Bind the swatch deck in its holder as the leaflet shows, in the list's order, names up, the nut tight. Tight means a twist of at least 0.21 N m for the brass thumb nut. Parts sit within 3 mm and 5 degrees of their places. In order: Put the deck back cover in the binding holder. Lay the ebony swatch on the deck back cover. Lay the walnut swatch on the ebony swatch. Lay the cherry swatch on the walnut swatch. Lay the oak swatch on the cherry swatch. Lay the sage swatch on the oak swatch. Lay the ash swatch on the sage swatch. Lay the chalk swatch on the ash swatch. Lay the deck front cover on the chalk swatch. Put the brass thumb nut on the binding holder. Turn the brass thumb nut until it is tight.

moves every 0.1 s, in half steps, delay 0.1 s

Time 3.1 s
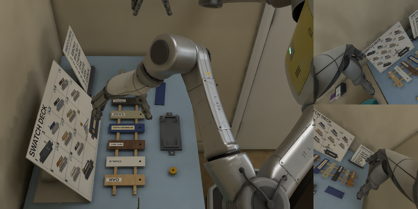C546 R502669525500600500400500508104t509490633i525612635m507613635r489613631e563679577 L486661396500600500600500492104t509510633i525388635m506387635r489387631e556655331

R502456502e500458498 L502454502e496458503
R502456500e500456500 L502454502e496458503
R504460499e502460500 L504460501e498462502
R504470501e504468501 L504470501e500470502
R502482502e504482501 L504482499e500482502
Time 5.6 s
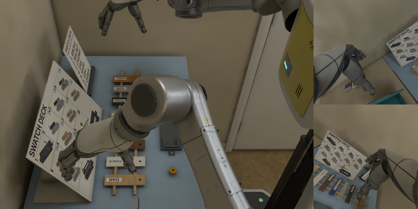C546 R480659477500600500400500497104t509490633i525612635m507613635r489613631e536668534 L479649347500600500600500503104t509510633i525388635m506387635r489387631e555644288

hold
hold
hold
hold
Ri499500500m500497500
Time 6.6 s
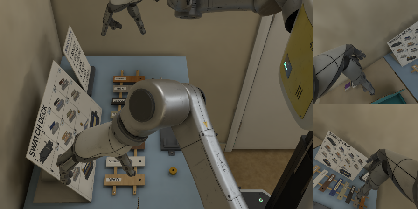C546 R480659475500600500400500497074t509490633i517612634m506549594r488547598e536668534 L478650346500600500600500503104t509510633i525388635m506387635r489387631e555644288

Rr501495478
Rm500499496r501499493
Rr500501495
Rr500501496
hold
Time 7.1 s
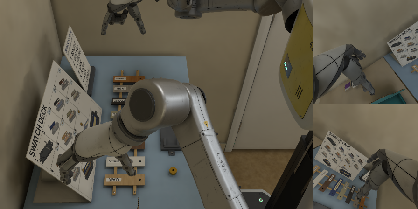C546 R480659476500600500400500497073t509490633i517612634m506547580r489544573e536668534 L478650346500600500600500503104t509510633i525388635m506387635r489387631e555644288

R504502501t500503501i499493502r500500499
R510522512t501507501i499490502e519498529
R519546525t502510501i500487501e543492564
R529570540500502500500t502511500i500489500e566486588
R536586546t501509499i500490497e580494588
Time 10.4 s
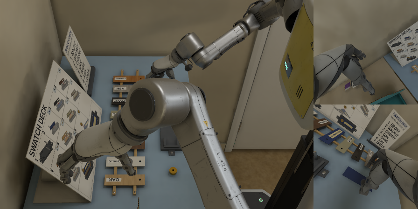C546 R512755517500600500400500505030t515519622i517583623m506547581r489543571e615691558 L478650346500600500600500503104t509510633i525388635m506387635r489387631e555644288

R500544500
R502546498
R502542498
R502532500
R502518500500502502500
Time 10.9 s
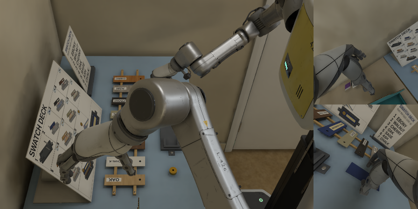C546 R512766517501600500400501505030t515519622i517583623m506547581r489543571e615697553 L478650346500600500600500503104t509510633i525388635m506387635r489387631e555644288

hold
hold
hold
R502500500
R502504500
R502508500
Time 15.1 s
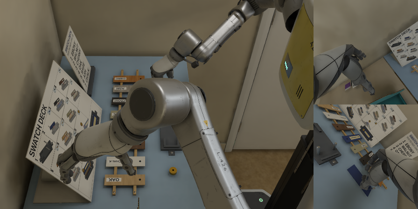C546 R512751513498599511409502459011t517531622i518569623m506547574r489544566e606677568 L478650346500600500600500503104t509510633i525388635m506387635r489387631e555644289

Rt500500501i500500501m500500506
Rt500501500i500499500
Ri499500500
hold
R498498502498508500500t499496500i499504500
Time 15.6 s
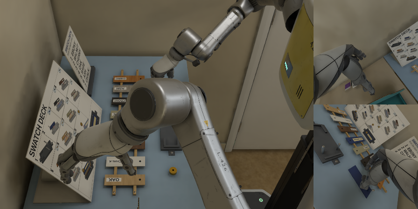C546 R513751513498599510409502458009t517533622i518569624m507546580r489543571e606676568 L478650346500600500600500503104t509510633i525388635m506387635r489387631e555644288

R493500509494526501500t499493500i499507500
R490500512490538500500t498490500i499510500
R490502512490540500500t498489500i499510500
R492506512492538499500
R495512509492536501500
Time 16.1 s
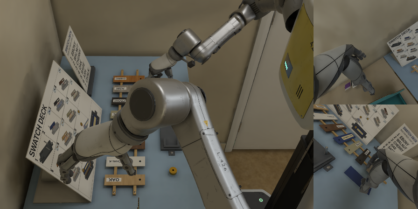C546 R510752516500600503401501486028t515520622i517581624m507547580r489543571e610685562 L478650346500600500600500503104t509510633i525388635m506387635r489387631e555644288

R499510504494526501500
R500504502498512500500
hold
hold
hold
R502518500
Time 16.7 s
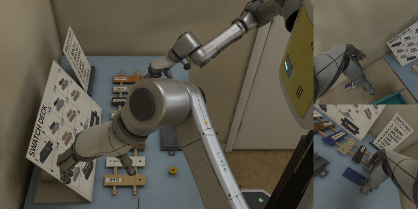C546 R510753516500600500400500498030t514519622i517582624m507547580r489543571e612689559 L478650346500600500600500503104t509510633i525388635m506387635r489387631e555644288

R502536500
R500546500
R500546500
R500542500
R502534500502502502500
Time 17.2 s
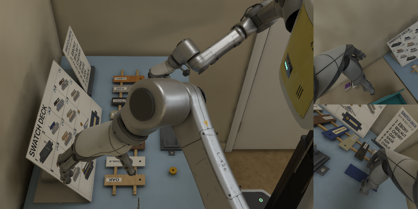C546 R509764516500600500400500498030t514519622i517582624m507547580r489543571e613695554 L478650346500600500600500503104t509510633i525388635m506387635r489387631e555644288

R502520502
hold
hold
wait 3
R504498499
hold
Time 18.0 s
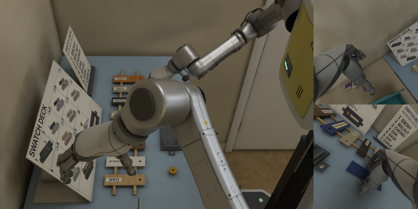C546 R509767517500600501400500499030t514519622i517582624m507547580r489543571e613697553 L478650346500600500600500503104t509510633i525388635m506387635r489387631e555644288

hold
hold
R502502500
R502506500498500500500
R500510500
R500510502
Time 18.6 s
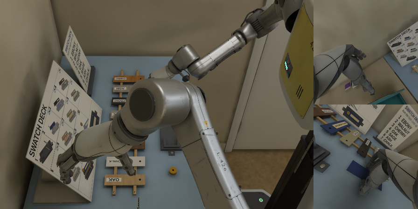C546 R509768516500600500400500499030t514519622i517582623m507547580r489543571e613697552 L478650346500600500600500503104t509510633i525388635m506387635r489387631e555644288

R502498500
Ri500502501
hold
hold
hold
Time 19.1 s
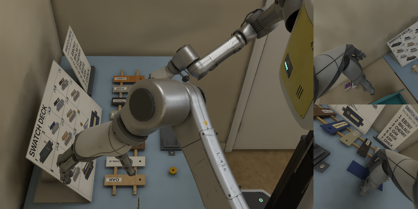C546 R509768516500600500400500499030t514519622i517582623m507547580r489543571e613697552 L478650346500600500600500503104t509510633i525388635m506387635r489387631e555644289

Ri499501500
R502500502t500501500i499500500
Rt500504500i500496500
Rt501508500i501492500
Rt501510500i501489500
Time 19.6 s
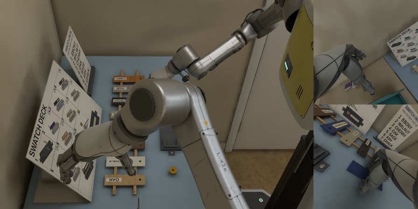C546 R509768517499600500400499499025t515522622i517579623m507547580r489543571e613697552 L478650346500600500600500503104t509510633i525388635m506387635r489387631e555644288

Rt501509500i501490500
Rt500499500i500499500
Rt500502499i501497498m500500498r500501499
Rt500504498i501496497m500500496r500500497
Rt501506499i501494499
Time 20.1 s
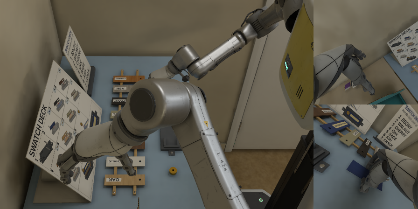C546 R509768517500600500400500499020t515524622i517575623m507547578r489544570e613697552 L478650346500600500600500503104t509510633i525388635m506387635r489387631e555644288

Rt500506499m500500497r500500497
Rt500506499m500500497r500500497
R504502499t500506499m500500497r500500497
Rm500500497r500501497
Rm500500497r500501497
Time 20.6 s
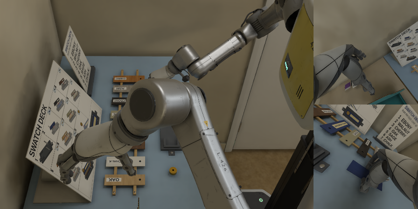C546 R509768516499600500400499499020t515524622i517575624m507547573r489543565e614697552 L478650346500600500600500503104t509510633i525388635m506387635r489387631e555644289

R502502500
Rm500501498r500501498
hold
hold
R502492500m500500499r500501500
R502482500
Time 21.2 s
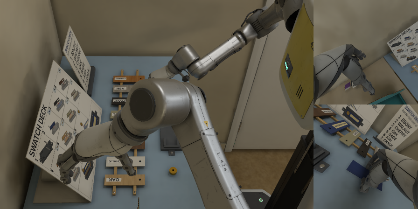C546 R509768516500600500400500499020t515525622i517575624m507548570r489545562e614697552 L478650346500600500600500503104t509510633i525388635m506387635r489387631e555644289

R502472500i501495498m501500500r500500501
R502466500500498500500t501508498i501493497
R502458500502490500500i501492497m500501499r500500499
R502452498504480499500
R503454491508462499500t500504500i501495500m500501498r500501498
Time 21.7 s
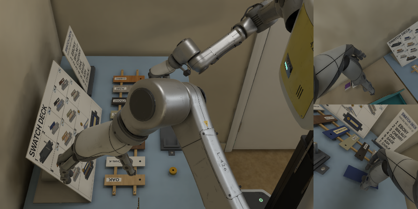C546 R510759516500600502400500491010t517532621i518568621m507548569r489546562e612691558 L478650346500600500600500503104t509510633i525388635m506387635r489387631e555644288

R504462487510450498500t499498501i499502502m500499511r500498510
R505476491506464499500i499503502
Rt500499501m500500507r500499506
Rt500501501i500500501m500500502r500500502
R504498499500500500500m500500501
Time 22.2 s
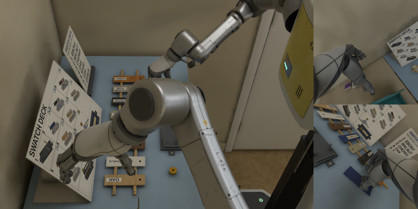C546 R510753515499600506405501468011t517531622i518570624m507548578r489544570e607681565 L478650346500600500600500503104t509510633i525388635m506387635r489387631e555644288

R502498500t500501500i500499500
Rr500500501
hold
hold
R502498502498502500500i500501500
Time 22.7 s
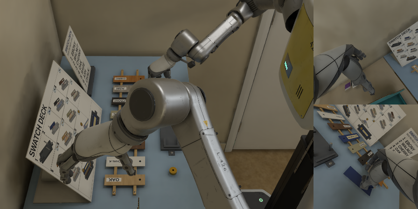C546 R510753515500600506405502468009t517532622i518569624m507547580r489544571e607681565 L478650346500600500600500503104t509510633i525388635m506387635r489387631e555644288

R503498508494516501500t499496500i499504500
R504498513488528500500t499493500i499507500
R506498509490522500500t498490500i499510500
Rt498490500i499510500
hold
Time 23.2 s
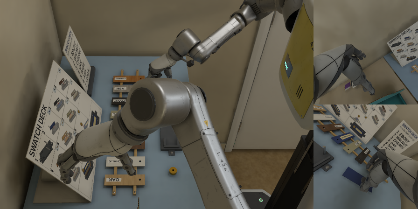C546 R510753516500600500402500482024t515523622i517579624m507547580r489544571e611684563 L479650346500600500600500503104t509510633i525388635m506387635r489387631e555644288

hold
R502516500
R502536500
R502546500
R502546500500502500500
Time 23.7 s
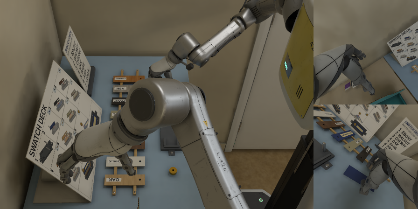C546 R510760516500600500402500482030t515519622i516583624m507547580r489544571e611687561 L478650346500600500600500503104t509510633i525388635m506387635r489387631e555644288

R502544500
R502536500
R502520500
hold
hold
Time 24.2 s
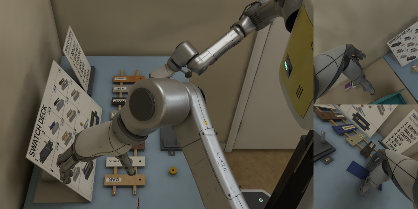C546 R510767516500600500402500482030t515519622i516583624m507547580r489544571e611692557 L478650346500600500600500503104t509510633i525388635m506387635r489387631e555644288

hold
R502500500
R502504500
R502508500
R502510500
R504510501
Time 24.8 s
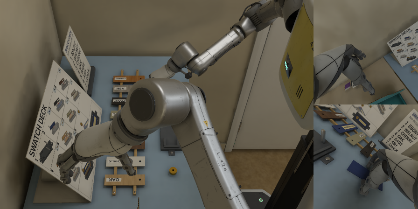C546 R510768516500600500402500482029t515519622i516582623m507547580r489544571e612692557 L478650346500600500600500503104t509510633i525388635m506387635r489387631e555644288

R502498500
R502498500
hold
hold
hold
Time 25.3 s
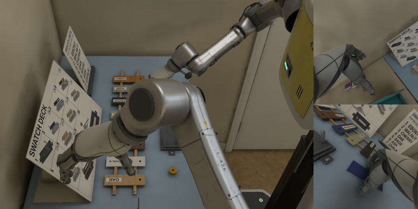C546 R510768516500600500402500482030t515519622i517582623m507547580r489544571e612692557 L478650346500600500600500503104t509510633i525388635m506387635r489387631e555644289

hold
R504500501t500503500i500498500
Rt501506500i501494500
Rt502509500i501491500
Rt502510500i501489500
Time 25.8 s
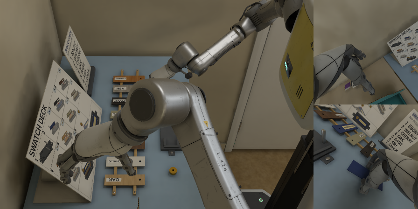C546 R510768516500600500402500483022t515524622i517578623m507547580r489544571e612692557 L478650346500600500600500503104t509510633i525388635m506387635r489387631e555644288

Rt500501500i500499500
Rt500502499i500497499m500500498r500500498
Rt500503498i501496498m500500496r500500497
Rt500505499i501494499r500500497
Rt500505499m500500497r500500497
Rm500500497r500500497
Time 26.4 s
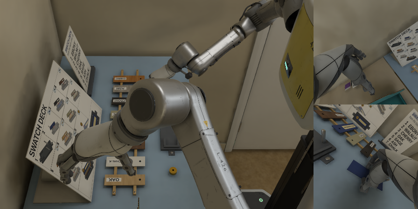C546 R510768516500600500402500483020t515525622i517576623m507547576r489544568e612692557 L478650346500600500600500503104t509510633i525388635m506387635r489387631e555644288

Rt500506499m500500497r500500497
Rt500506499m500500497r500500497
Rt500506499m500500497r500501497
hold
Rt500506499m500501498r500501498
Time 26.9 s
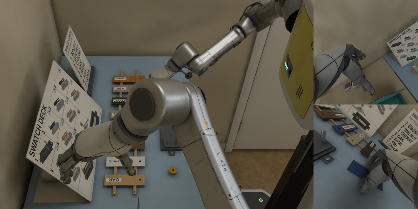C546 R510768516500600500402500483020t515525622i517576623m507547572r489544564e612692557 L478650346500600500600500503104t509510633i525388635m506387635r489387631e555644289

hold
R502494500
R502486500
R502480500
R502478500
R502478500
